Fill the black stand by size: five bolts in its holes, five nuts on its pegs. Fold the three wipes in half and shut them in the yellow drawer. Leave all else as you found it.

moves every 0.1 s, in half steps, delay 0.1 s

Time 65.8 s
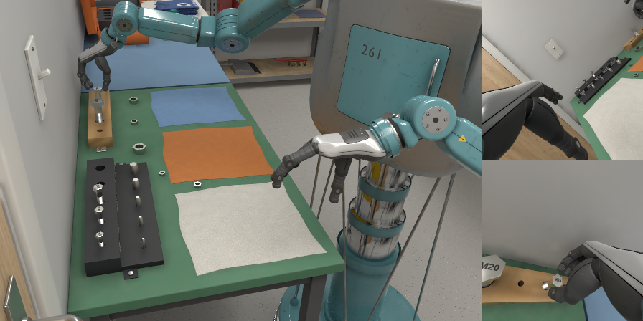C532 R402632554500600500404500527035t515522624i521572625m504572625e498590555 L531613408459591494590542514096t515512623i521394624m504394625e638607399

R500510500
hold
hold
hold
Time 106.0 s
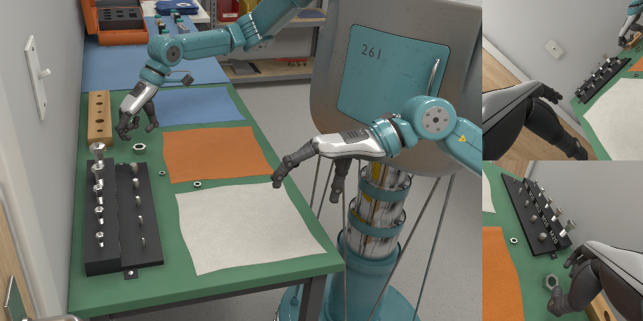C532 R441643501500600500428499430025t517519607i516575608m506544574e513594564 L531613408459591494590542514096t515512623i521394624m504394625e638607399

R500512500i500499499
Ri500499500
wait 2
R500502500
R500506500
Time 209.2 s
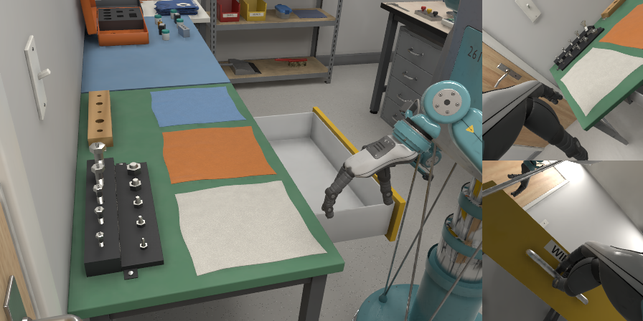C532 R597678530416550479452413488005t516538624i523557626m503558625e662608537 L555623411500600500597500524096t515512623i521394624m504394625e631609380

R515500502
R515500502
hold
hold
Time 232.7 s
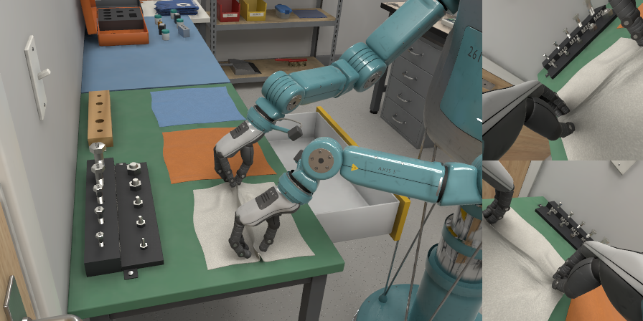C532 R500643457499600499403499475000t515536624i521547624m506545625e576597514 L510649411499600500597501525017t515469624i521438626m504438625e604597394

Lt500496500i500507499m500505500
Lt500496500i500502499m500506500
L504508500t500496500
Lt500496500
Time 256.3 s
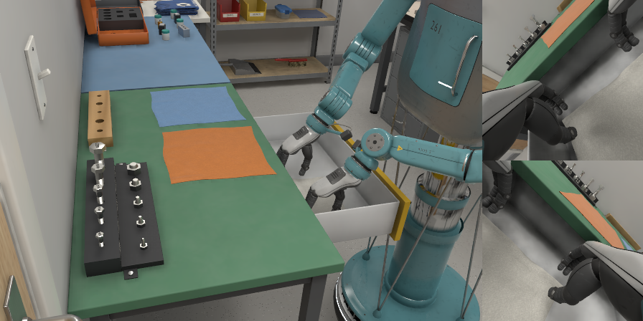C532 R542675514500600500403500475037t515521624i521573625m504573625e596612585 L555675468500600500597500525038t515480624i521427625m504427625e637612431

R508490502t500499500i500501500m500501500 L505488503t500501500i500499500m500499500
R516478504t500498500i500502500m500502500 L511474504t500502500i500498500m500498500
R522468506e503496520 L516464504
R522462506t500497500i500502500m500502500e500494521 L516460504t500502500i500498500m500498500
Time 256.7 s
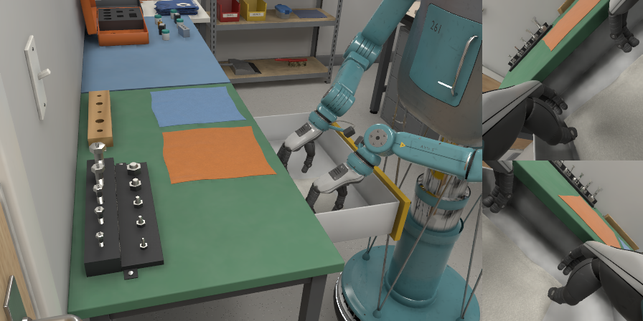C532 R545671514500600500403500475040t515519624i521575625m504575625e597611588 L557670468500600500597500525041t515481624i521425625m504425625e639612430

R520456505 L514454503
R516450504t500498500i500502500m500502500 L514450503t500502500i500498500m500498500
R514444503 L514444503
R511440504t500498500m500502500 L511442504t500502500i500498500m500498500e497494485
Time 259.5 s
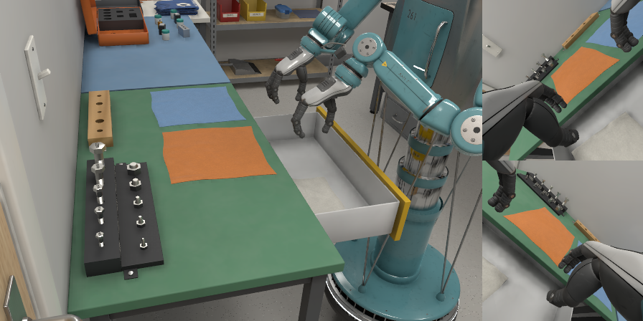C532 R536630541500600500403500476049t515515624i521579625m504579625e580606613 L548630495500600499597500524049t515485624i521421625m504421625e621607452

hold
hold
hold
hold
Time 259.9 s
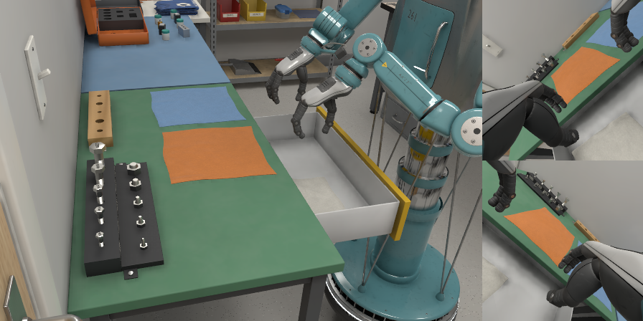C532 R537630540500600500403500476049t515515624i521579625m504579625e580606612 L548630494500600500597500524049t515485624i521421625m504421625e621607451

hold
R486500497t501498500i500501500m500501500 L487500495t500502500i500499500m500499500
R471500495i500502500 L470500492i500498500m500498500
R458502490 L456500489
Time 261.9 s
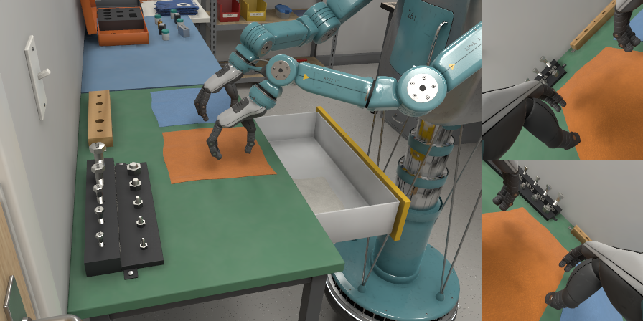C532 R487640528500600500403500476056t515511624i521582625m504582625e562591587 L497640481501600500597499524057t515489624i521417625m504418625e591590465

R469518490 L469520494
R481512496 L481510496
hold
L500500500
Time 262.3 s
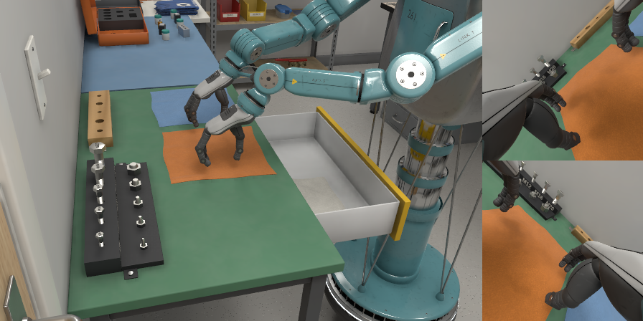C532 R483643526500600500403500476056t515511624i521582625m504582625e560588582 L493642480500600500597500524057t515489624i521417625m504418625e587586469

hold
L501502498500498500500
hold
hold
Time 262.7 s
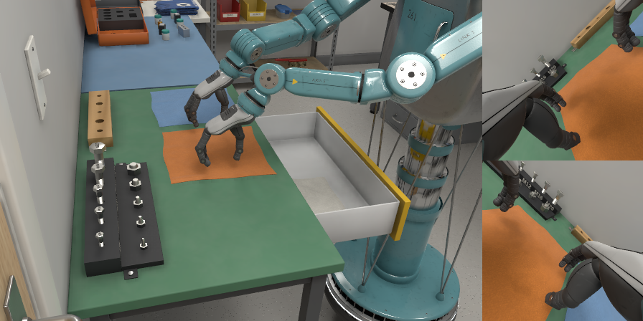C532 R483642526500600500403500476056t515511624i521582625m504582625e560588582 L493643480500600500597500525057t515489624i521417625m504418625e587586469

R500504500 L500502500
R500508500 L500506500
R501510498 L500510500
R501512498 L500512500
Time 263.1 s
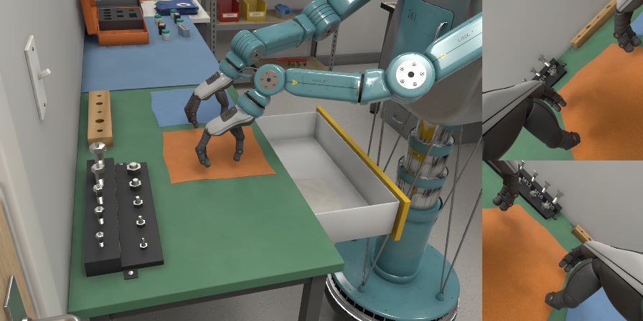C532 R483644526500600500403500476056t515511624i521582625m504582625e560588582 L493644480500600500597500525057t515489624i521417625m504418625e587586469

R500512500 L499512502
R500512500 L499512502
R500512500 L500512500
R500512500 L500512500
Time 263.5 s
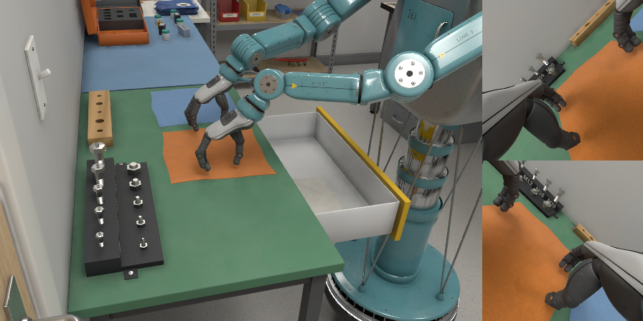C532 R483647526500600500403500476056t515511624i521582625m504582625e561588581 L493647480500600500597500525057t515489624i521417625m504418625e587586470

R500512500 L500512500
R500512500 L500512500
R500510500 L500510500
hold
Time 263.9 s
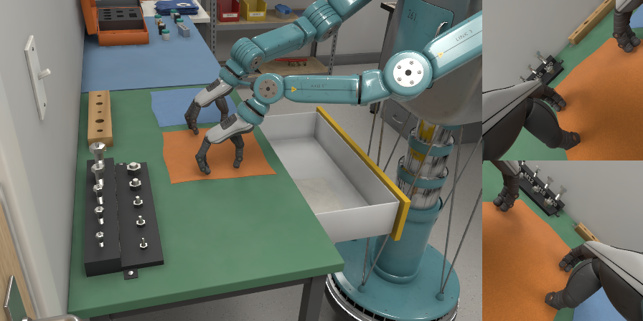C532 R483649526500600500403500476056t515511624i521582625m504582625e561588580 L493649480500600500597500525057t515489624i521417625m504418625e587586471

hold
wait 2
R500504500 L500504500
R500506500 L500506500
R500506500 L500506500
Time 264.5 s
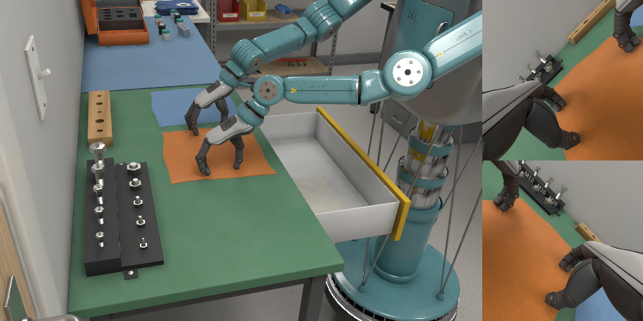C532 R483649526500600500403500476056t515511624i521582625m504582625e561588580 L493649480500600500597500525057t515489624i521417625m504418625e587586472

R500506500 L500506500
R500508500m500501500 L500508500m500499500
hold
hold
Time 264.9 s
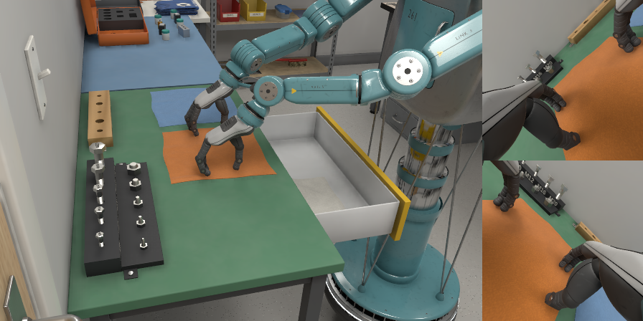C532 R483649526500600500403500476057t515511624i521582625m504582625e561588579 L493649480499600500597501525057t515490624i521418625m504418625e586586472

Ri500501500
Lt500499501
Li499499500m500498501
hold
Rm501502501
Rt500503500i500498500m500498501 Lt500498500i500502500m500502501
Rt500506500i500495500m500495500 Lt500496499i501505500m500505500
Rm500495500
Ri500495500m500495500 Lt500496500i500505500m500505500
Rt501500500i500495500m500495500 Lt500495500i500505500m500505500
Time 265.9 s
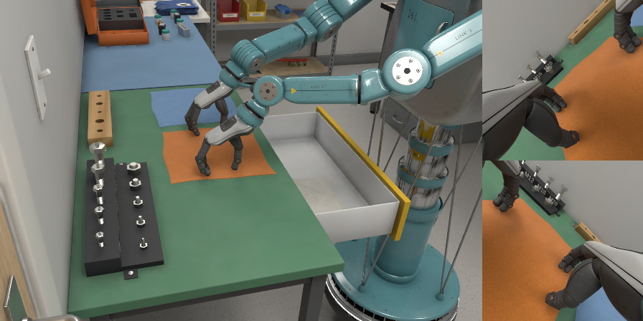C532 R483649526499600500403499475052t515512624i521577625m504580625e561588579 L493649480499600500597501525050t515486624i521422625m504420625e586585472

Ri500495500m500495500 Li500505500
Ri500495500m500495500 L504510500501500498500i500505500m501500500
Ri500495500m500495500 Lt500496500i500505500
R503508502501500498500i500494500m500495500 Lt500496500i500505500
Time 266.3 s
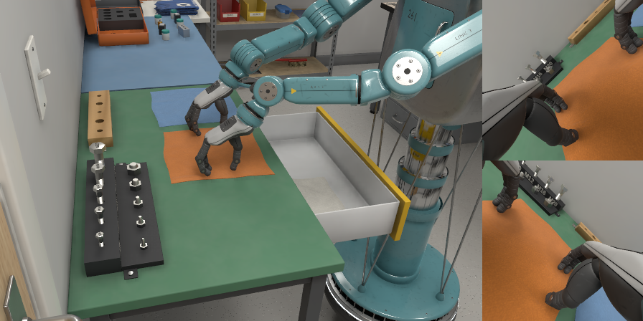C532 R483649526499600500403499475049t515511624i521573626m504577625e561588579 L493649480499600500597501525045t515484624i521427626m504419625e587586472

Ri500494500m501495500 L503508499t500496500i500506500
Ri500494500m501494500 Lt500495500i500506500
Ri500498499m500495500 Lt500495500i500507500
R503510502m500495500 Lt500495500i500502499
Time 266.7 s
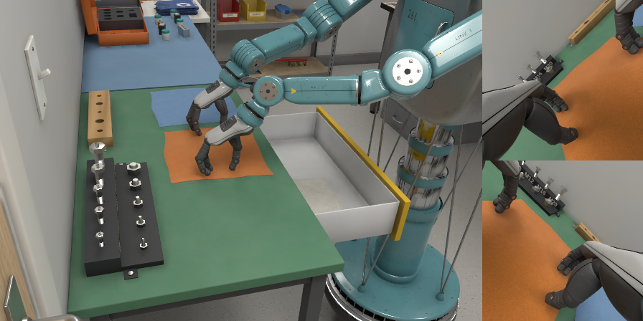C532 R483649526499600499403499475045t515511624i521572626m504571626e561588580 L492649480499600500597501525041t515480625i521430626m505420625e586586472

Rm500494500 Lt500495500
Ri500499500 Lt500495500
Rt500505500i500499500m500498499 Lt500495500
Rt500511499i500495499m500496498 Lt500495500
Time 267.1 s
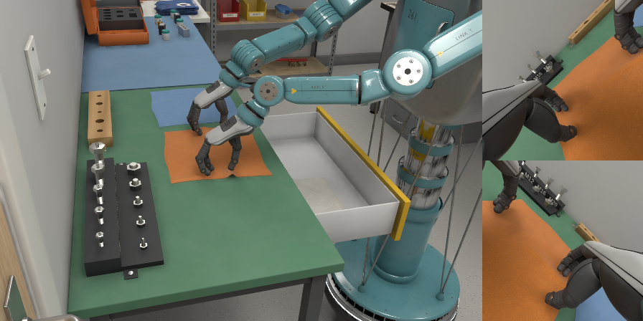C532 R483649526499600500403499475043t515512624i521571625m504570626e561588579 L493649480500600500597500525037t515477625i521431625m505419625e587586472

Rt500516498i500492498m500495498 Lt500494500
Rt501515498i500492498 Lt500493499i500499500
Rt501514498i500494499m500496499 Lt500493499
R496506503t501512499i500496500m500496500 Lt500495499i500501500
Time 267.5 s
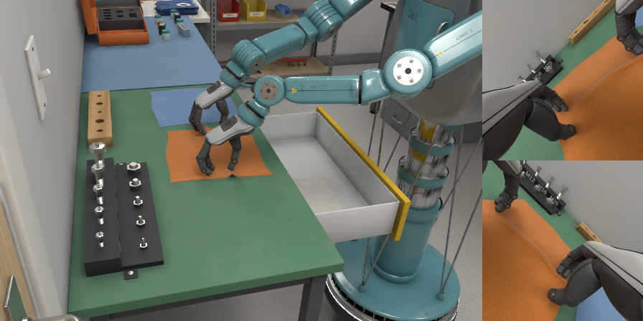C532 R484650526500600500403500475026t515522623i521562623m504564624e561588579 L493649480500600500597500525036t515475625i521431625m505419625e587586472

Rt501511499i499496500m500496500 Lt501490497i500505499m500503499
R497506501t501509499i499496500m500496500 L500508500t501485496i500508498m500505499
Rt500508499i500495500m500495500 Lt501486496
R499508502i500496499
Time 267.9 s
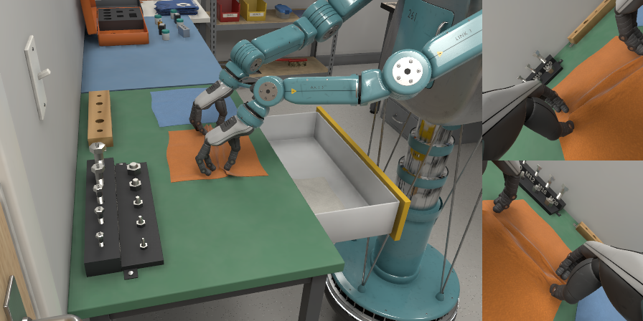C532 R483650526500600500403500475013t516530623i521557624m504559624e561588579 L493650480499600500597501525018t516462621i521438623m505421625e586586472

Rt500508498i500496499m500496499 Li500502500m500504500
Rt500506498i500496499m500495499 L503508499
Lt500499500
Rt500504500i500497500 Lt500498500i500502500m500504500
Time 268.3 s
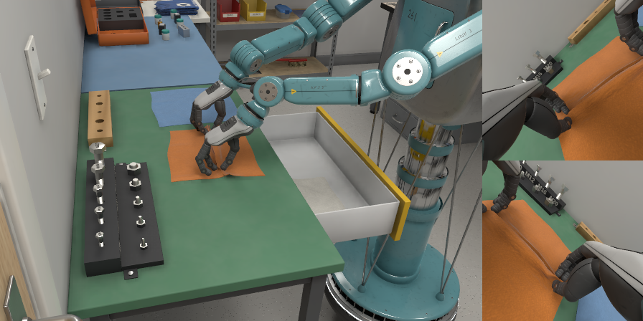C532 R483650526500600500403499475004t516536621i521553623m504556623e561588579 L493650480499600500597501525015t516460621i521440623m504422625e587586472

Ri500497500m500497500 Lm500504500
Rt500503500i500497500m500497500 Lt500498500m500505500
Rt500504499i500496499m500496500 Lt500498500i500501500
Rt501505499i500495499m500496500 Li500501500
L504510500t500498500i500502500m500505500
R503508504t500506499i499495499m500496499 Lm500506499
Rt500507498i499494498m500495499
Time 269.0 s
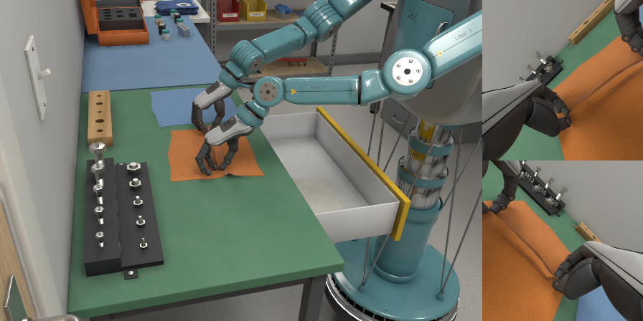C532 R483650526499600500403499475001t516536623i521552624m504552625e561588579 L492650480499600500597501525009t516457621i521443624m504424624e586586472

Lt500498499i499502499m500506499
Rt501508498i500494498
hold
Ri500493498m501495499
Rt501509497m501495498
Lt500497499i500502500m500505500
Rt500510497i499493497m500495498 L504508500t500494498i500504499m500506499
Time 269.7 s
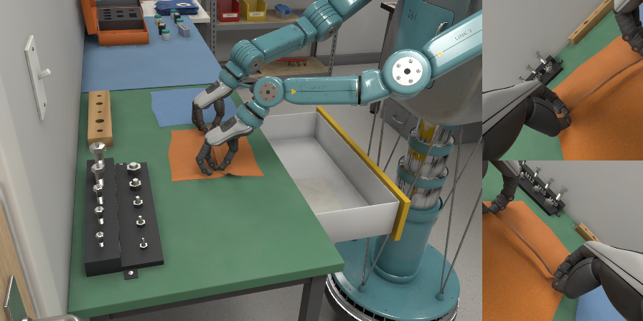C532 R483649526499600500403499475000t516536623i521551625m505551625e561588579 L492650480499600500597501525008t516457621i520443623m504425624e586586472

L504506500t501493498
Li500505498m500506499
Rm500495498 Lt501493498m500505500
Li500506498
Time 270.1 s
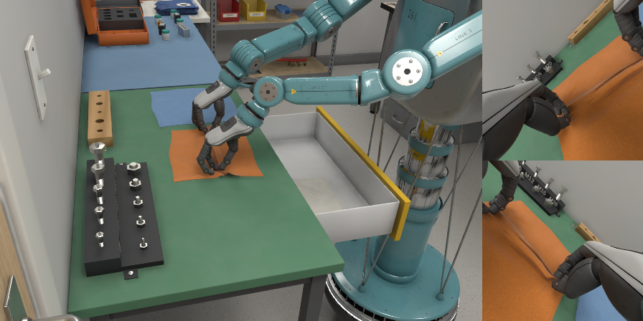C532 R483649526499600500403499475000t516536623i521551624m504551625e561588579 L493650480499600500597501525004t516455621i521442624m504430624e587586472

Li500507498m500503500
Lt501493498m500504500
Lt501493497m500504499
Li500508497
Lt502493497m500503499
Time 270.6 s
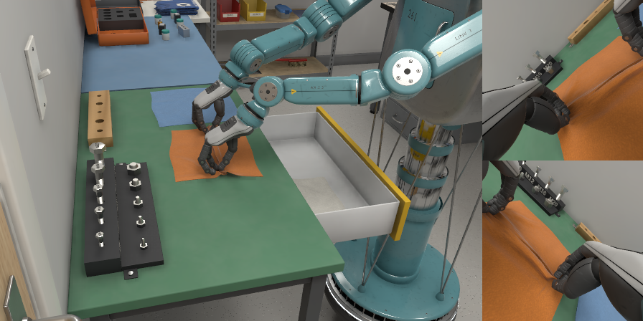C532 R483649526499600500403499475000t516536623i521551624m504551625e561588579 L493650480499600500597501525000t515452620i521444623m504433624e586586472

L503506499m500502500
Lt502496499
hold
Lt502496499i499507498
hold
L503504499t502498499i499506498
L503502499t502499500i499505499
Lt502506502i499499500m500498501
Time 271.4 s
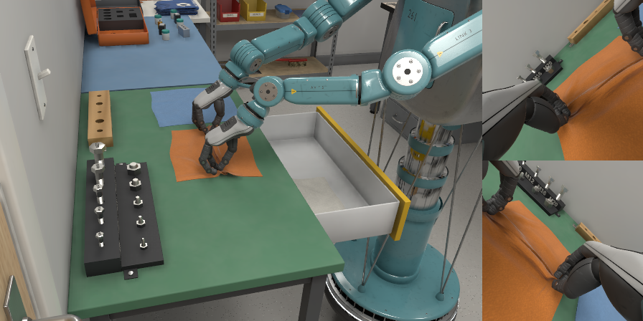C532 R483649526499600500403499475000t516536623i521551624m504551625e561588579 L493650480500600500597500525000t514451620i521445624m504435624e587586472

L500502500t501520504i500488501m500494501
Lt502526504i500484501m500491501
L500500500t500526502i500481501m500491501
Lt500517501i500483501m500492501
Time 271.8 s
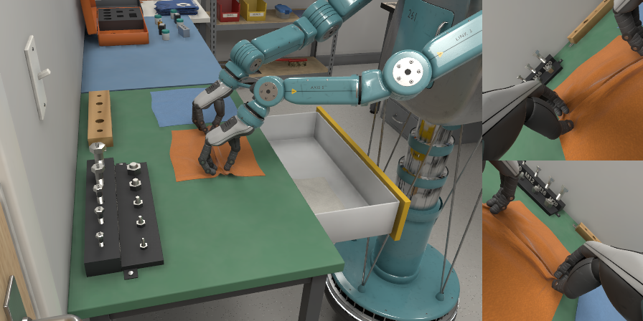C532 R483649526499600500403499475000t516536623i521551624m504551625e561588579 L493649480500600500597500525030t516474624i521432625m504427625e587586472

Lt500511500i500487500
Lt500508500i500490500m499497501
Lt500506500
hold
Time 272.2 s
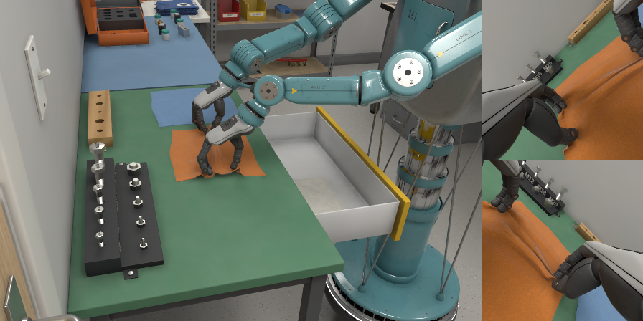C532 R483649526499600500403499475000t516536623i521551624m504551625e561588579 L493649480500600500597500525047t515484624i521422625m504422625e587586472

Lt500496500i500500501
Lt500488499i500506500m500503499
Lt501481497i500511499m500505498
Lt501481496i500512498m500506498
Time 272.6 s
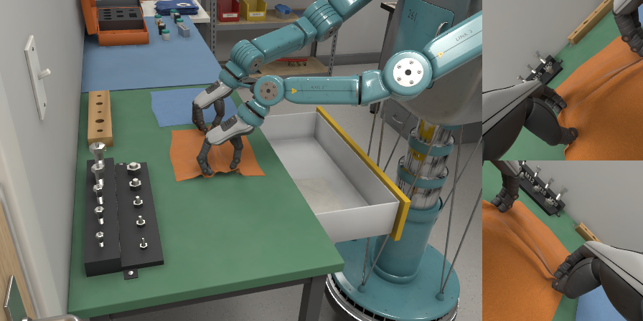C532 R483649526499600500403499475000t516536623i521551624m504551625e561588579 L493649480500600500597500525030t516471622i521428624m504426624e587586472

Lt501489498m500504500
R504504505 L500494500t500499500i500502500
R504496505 L499486502t499504502i500499501m500502501
R503488504 L500480500t499505502
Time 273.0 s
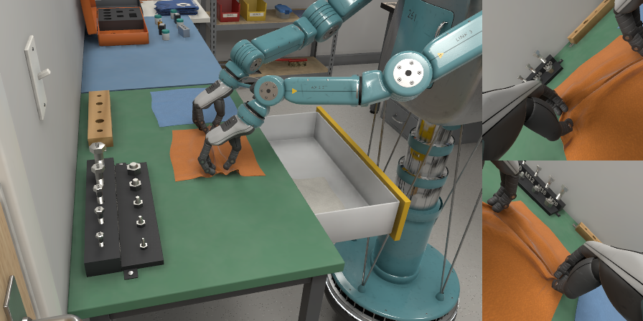C532 R483649526500600500403500475000t516536623i521551625m504550625e561588580 L493648480500600500597500525021t516466622i521432624m504429624e587586471

R500480500 L500478500t499504502i500499501
R500478500 L500478500t499511502i500496501m500498501
R500478500 L499480502t500512502i500494501m500495501
R499486502 L500486500t500510501
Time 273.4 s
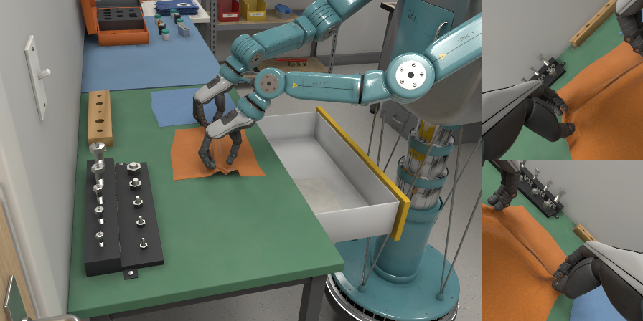C532 R483644526500600500403500475000t516536623i521551625m504550625e561588582 L493644480500600500597500525037t515478625i521427625m504427626e588587469

hold
hold
Li500499500
L499500502t500503500i500497500m500498500
R500502500 L495500502m500497500
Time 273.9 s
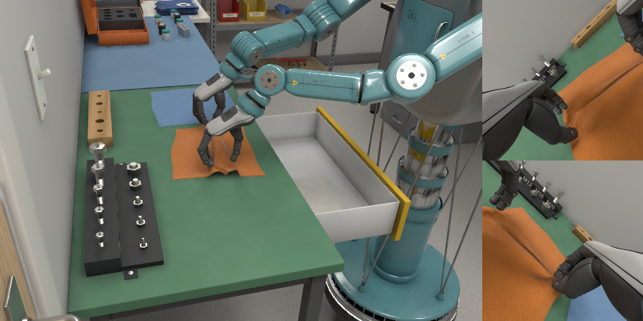C532 R483644526500600500403500475000t516536623i521551625m504550625e561588582 L493643480500600500597500525044t515482625i521424626m504424626e588586469

R500504500 L492500502t500503500i500497500
R500506500 L492500502t500505500i500496500m500496500
R500506500 L492502502t500503500i500497500
R500508500 L490502501t500506500i500494500m500494500
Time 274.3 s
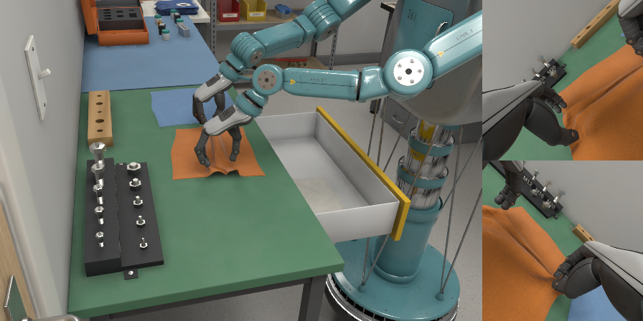C532 R483645526500600500403500475000t516536623i521551625m504550625e561588581 L491643480500600500597500525052t515486625i521420626m504420626e586584471

R500508500 L490504501t500503500i500497500m500497500
R500508500 L492506502t500505500i500495500m500496500e490484506
R500508500 L496508503e493486501
R500508500 L498508499i500498500e494490499
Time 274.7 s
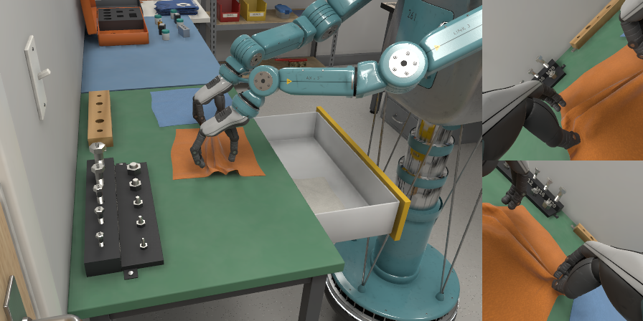C532 R483647526500600500403500475000t516536623i521551625m504550625e561588581 L490644481500600500597500525061t515491625i521415626m504416626e584581472

R500506500 L500510500
R500506500 L498510499
L500510500
R500506500 L500512500
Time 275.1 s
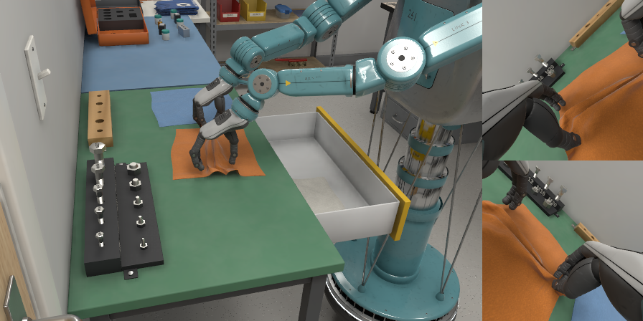C532 R483648527500600500403500475000t516536623i521551625m504550625e561588580 L490646481500600500597500525062t515492625i521415626m504415626e583580473

L500514500
R500504500 L500510500
L500506500
hold
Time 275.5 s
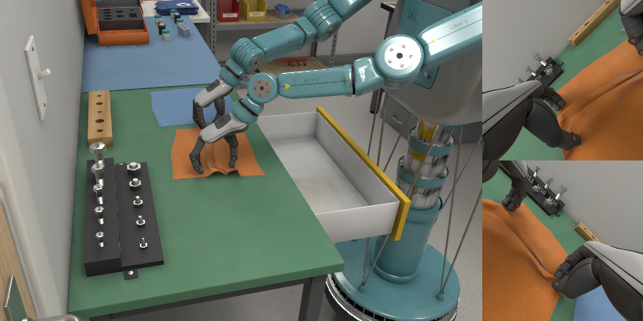C532 R483648526500600500403500475000t516536623i521551625m504550625e561588580 L490649480500600500597500525062t515492625i521415626m504415626e583580475

hold
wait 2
R500502500 L500504500
R500504500
L499504502
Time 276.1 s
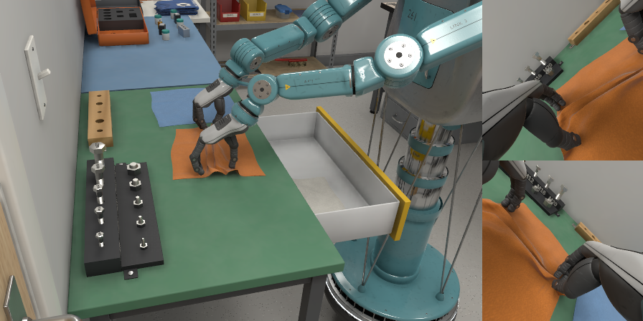C532 R483649526500600500403500475000t516536623i521551625m504550625e561588580 L490649480500600500597500525062t515492625i521415626m504415626e582580475

L500504500
R500502500 L500506500
Lm501499500
R500502500 Lm501498500
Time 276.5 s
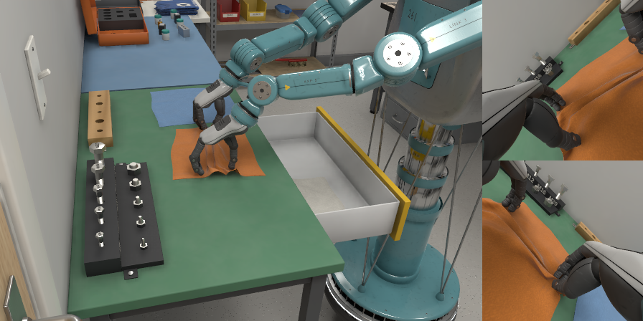C532 R483649526500600500403500475000t516536623i521551625m504550625e561588580 L490649480500600500597500525062t515492625i521415626m504416625e582579476

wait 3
Rt500507498i499496499m500499499 Lt500506499i500493499m500491500
Rt500493501i500512502m500514502 Lt500514499i500485499m500483500
Rt499477502i500529502m500528502 Lt501521498i500484500m501475499
Rt499471501i500533501m500531501 Lt501515499i500488499m501474498
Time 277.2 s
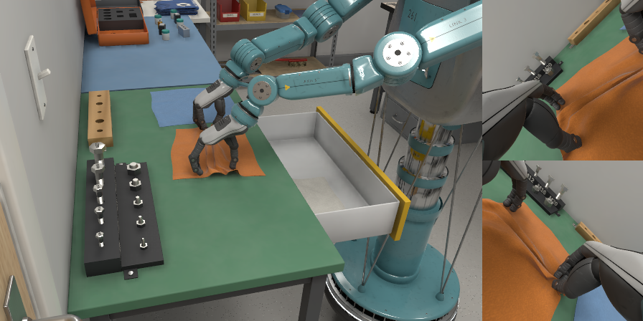C532 R483649526500600500403500475007t516534624i521556626m504557626e561588580 L490649481500600500597500525080t515501624i521404625m504408625e582579476

Ri500524499m500523499 Lt500506500m500479498
Ri500515498m500519498 Lm500488498
Ri500505499m501514498 L502502501i500499500m499499500
Rm501511498 L502504501t500495501i500502500m499509502
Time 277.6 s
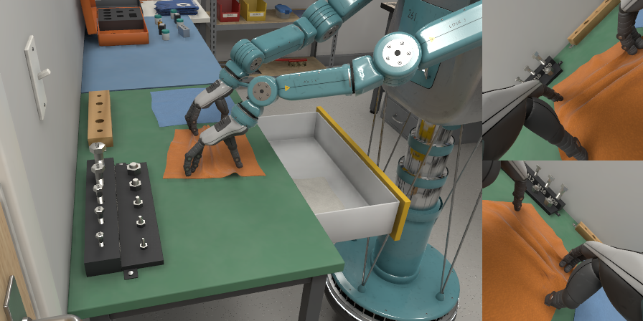C532 R483649527500600500403500475064t515508624i521587625m504587625e561588580 L490650481500600500597500525096t515511623i521398625m505383623e582579476

Ri500499500m500501500 Lt500490503i500505502m500514503
Rm500496501 Lt500489503i500508502m500513502
Rm500494501 Lt500493502i500505501
R500502500m500496501 L503506499t500498501i500502501m500506501
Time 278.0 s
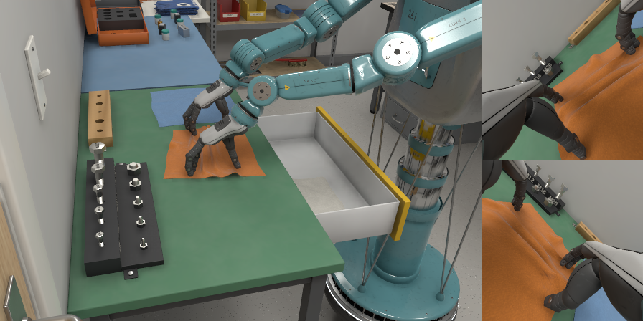C532 R483649526500600500403500475066t515507624i521587625m504589625e561588580 L489650481499600500597501525092t515505625i521402626m504395625e582579477

R498504499 Lt501500500
R498506499 L503506499i500499500
R500506500 Lt500501499
Lm500502500
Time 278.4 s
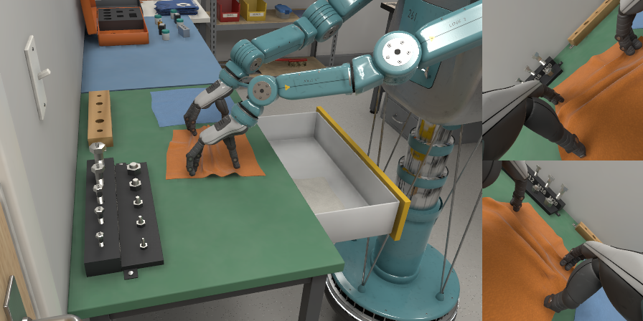C532 R483649526500600500403500475065t515507624i521587625m504587625e561588579 L490650481499600500597501525092t515506625i521402627m504395625e582579477

Lt500502500
Lt500501500i500499499m500503500
hold
Rt501498500i500503500m500503500
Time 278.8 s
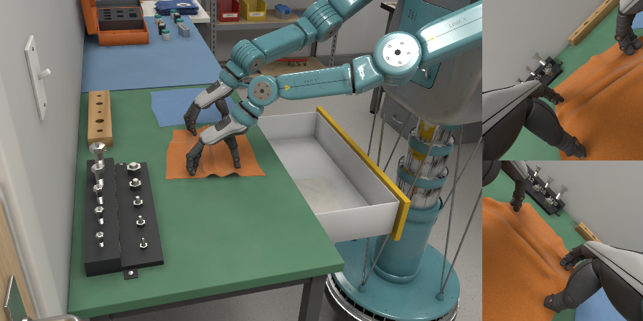C532 R483649526499600500403499475065t515507624i521587625m504587625e561588579 L489650481499600500597501525094t515507624i521402626m504396625e582579477

Rt501491500i500508500m500510500 Lt500501500i500498500m500502501
Rt501483499i500513500m500517500 Lt500504499i500495499m500500501
R500506500t501477497i500515499m500525499 Lt500505499i500494499m500498501
Rt501480495i500511499m500524498 Lt500505498m500498500
